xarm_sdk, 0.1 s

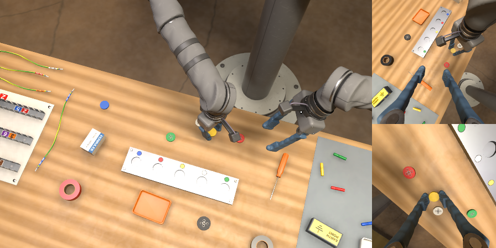R 561 38 15, 1 0 -100, 97 -22 1, 28. L 539 205 175, 36 -32 -88, -79 -61 -11, 50. Camera 945 208 1147, -29 -21 -93, -55 83 -1
right.set_servo_cartesian([561.3, 38.4, 14.9, 179.6, 0.0, 77.0])
right.set_gripper_position(193)
left.set_servo_cartesian([539.3, 205.0, 175.3, -173.0, -27.9, -55.8])
left.set_gripper_position(341)

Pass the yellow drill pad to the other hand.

right.set_servo_cartesian([561.4, 38.4, 14.9, 180.1, 0.2, 77.0])
right.set_gripper_position(173)
left.set_servo_cartesian([539.4, 205.1, 175.2, -173.1, -27.9, -55.7])
